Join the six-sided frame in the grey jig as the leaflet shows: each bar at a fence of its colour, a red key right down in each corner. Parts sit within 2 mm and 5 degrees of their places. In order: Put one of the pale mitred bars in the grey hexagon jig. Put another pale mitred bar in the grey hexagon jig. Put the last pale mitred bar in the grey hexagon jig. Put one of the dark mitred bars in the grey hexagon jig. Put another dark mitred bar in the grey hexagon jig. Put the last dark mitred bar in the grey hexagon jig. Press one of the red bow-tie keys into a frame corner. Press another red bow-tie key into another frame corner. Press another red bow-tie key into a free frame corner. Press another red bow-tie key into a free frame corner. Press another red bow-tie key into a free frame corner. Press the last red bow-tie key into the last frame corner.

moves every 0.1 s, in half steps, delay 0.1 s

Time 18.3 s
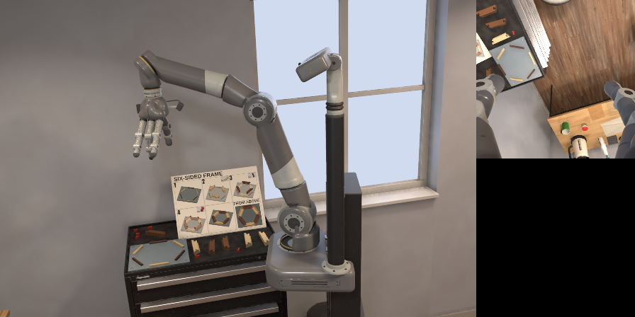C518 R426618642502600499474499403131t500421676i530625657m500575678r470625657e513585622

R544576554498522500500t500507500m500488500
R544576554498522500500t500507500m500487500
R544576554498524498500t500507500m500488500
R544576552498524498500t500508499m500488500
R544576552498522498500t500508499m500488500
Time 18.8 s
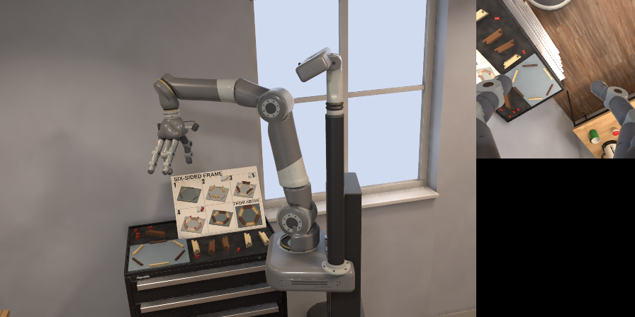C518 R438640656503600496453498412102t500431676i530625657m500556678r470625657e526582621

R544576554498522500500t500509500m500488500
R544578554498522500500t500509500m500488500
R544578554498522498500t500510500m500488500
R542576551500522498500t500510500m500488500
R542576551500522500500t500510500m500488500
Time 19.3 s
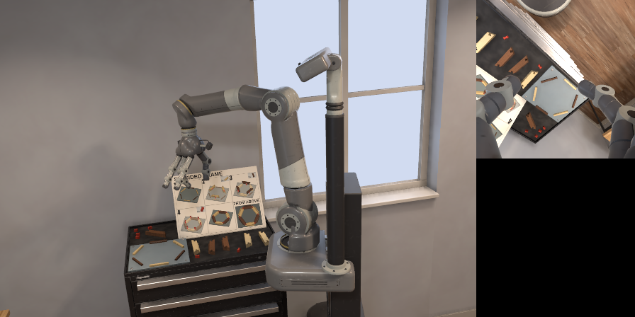C518 R450661671503600493435497424072t500444676i530625657m500538678r470625657e530582621

R544576552498522500500t500512500m500495500
R544578554498522500500t500512500m500496500
R544578556498524500500t500512500
R544576552498522500500t500512500
R544576552500522500500t500508500
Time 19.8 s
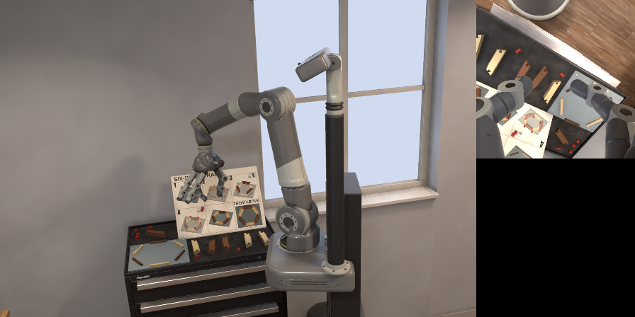C518 R462683686502599490420496440047t500459676i530625657m500529678r470625657e527582626

R544578554500522500500t500506498i500497502m500488497r500497502
R544578554498522500500t500503500i500500499m500499500r500499500
R544576552498522500500t500506499i500500501m500494498r500500501
R544576552498524502500t500513497i500497503m500486495r500497503
R544576552500524502500t500502500i500501500m500504501r500502499
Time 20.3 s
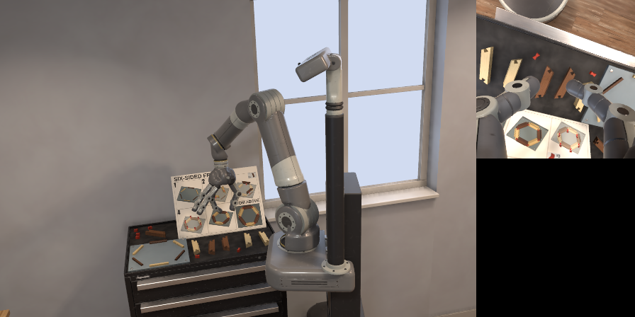C518 R475705700501599487409495459031t500468675i530624657m500523676r470623658e519585636

R544578554500522500500t500499501
R542578553500522500500
R542578553500522502500m500505501
R544576552500522502500
R543570549500520502500
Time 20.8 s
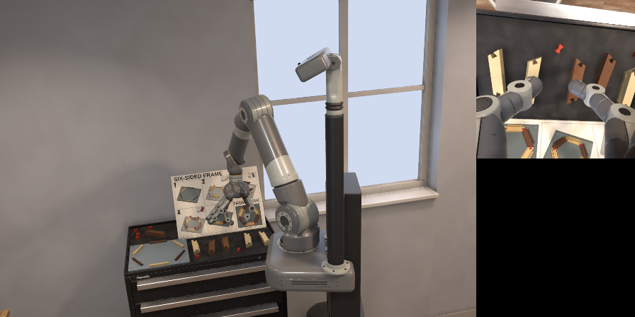C518 R487727715497599485402494481034t500470676i530625657m500528678r470625657e511593652

R535564544500518502500
R525550532500514500500
R515534519500508500500
R505516509
hold
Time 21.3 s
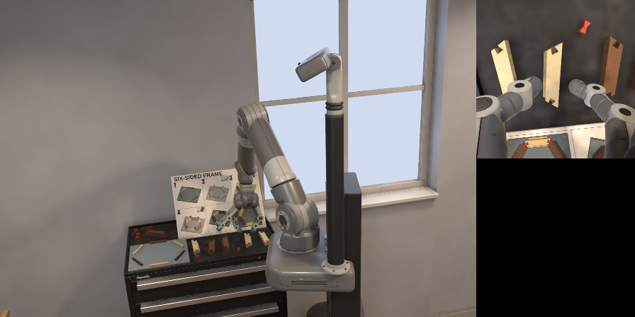C518 R494741724495598483400494494035t500470676i530625657m500528678r470625657e508602667

R500498500502500500500
hold
R500502498
R500512500
R500524500
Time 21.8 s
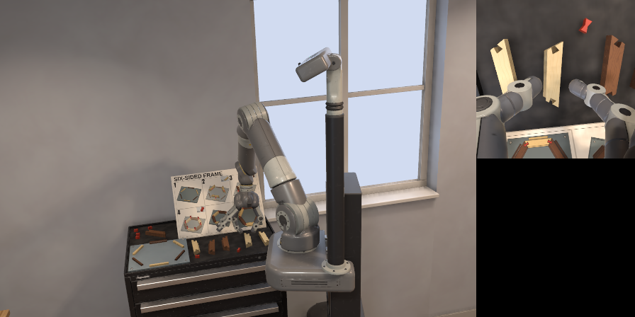C518 R494742724494599484400493494035t500470676i530625657m500528678r470625657e508602667

R500532500500502500500
R500536498
R500528498
R500518500
R500508500
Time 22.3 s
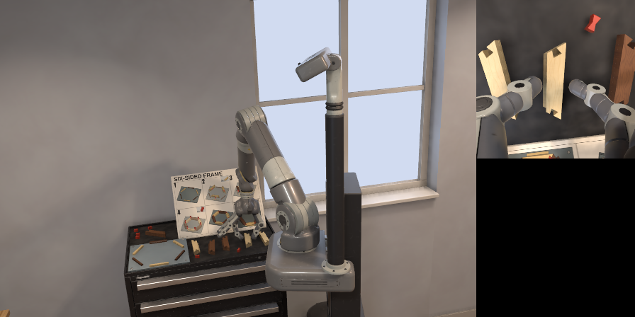C518 R494750724494599484400494495035t500470676i530625657m500528678r470625657e506606671

hold
hold
hold
Rt500504500m500495500
hold
Rt500504500
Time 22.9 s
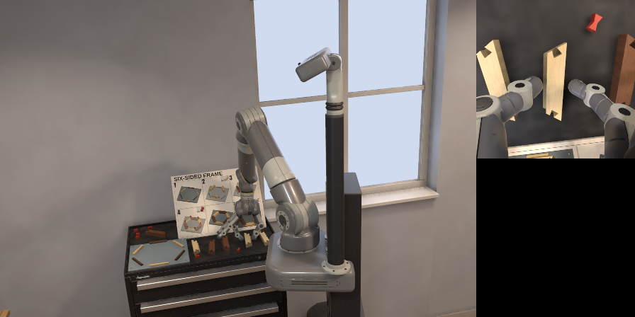C518 R494750724494599484400493495031t500471676i530625657m500526678r470625657e506606672

R500500500t500504500m500495500
Rt500504500
Rt500504500m500495500
Rt500504500m500495500
Rt500501500m500499500
Rt500503499i500499501m500495498r500498501
